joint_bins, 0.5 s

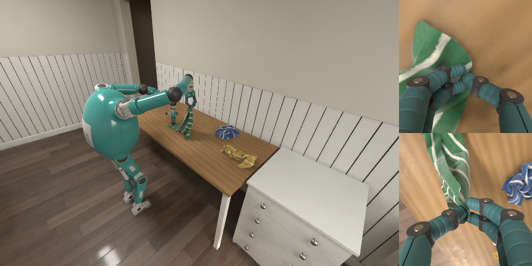R joints 109 77 -87 91 105 -86 59, 509 -315 1122, 17 0 -99, 91 -39 16, 0, tips 0 -6 144, 12 7 145, -12 7 146. L joints 100 8 -121 42 -50 60 84, 548 -20 817, 0 -2 -100, 75 67 -1, 0, tips 0 5 143, 12 -8 145, -12 -4 143. Torso joints 487. Base. Camera -407 -1263 1666, 63 58 -52, 70 -72 5

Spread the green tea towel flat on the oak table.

128 128 128 128 128 128 128 0 128 128 128 128 128 128 128 128 128 147 143 131 156 129 129 137 0 128 128 128 128 128 128 128 128 128 128 128 128 128
